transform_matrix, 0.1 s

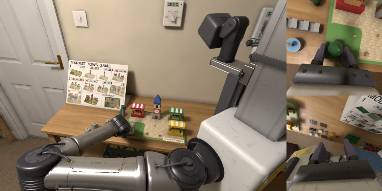R 213 -364 369, 0 0 -100, -19 -98 0, 51. L 450 213 43, 46 -40 -79, -64 -77 1, 47. Base. Camera -107 451 676, 71 -42 -56, -50 -86 1
right matrix: 0.981 -0.192 0.000 0.213 -0.192 -0.981 0.000 -0.364 0.000 0.001 -1.000 0.369; gripper: 0.051
left matrix: 0.611 -0.642 0.463 0.450 -0.501 -0.767 -0.401 0.213 0.612 0.012 -0.790 0.043; gripper: 0.047
base: 0.000 0.000 0.000

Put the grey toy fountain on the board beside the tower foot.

right matrix: 0.981 -0.192 0.000 0.213 -0.192 -0.981 0.000 -0.364 0.000 0.000 -1.000 0.368
left matrix: 0.612 -0.642 0.463 0.450 -0.501 -0.767 -0.401 0.213 0.612 0.013 -0.791 0.047
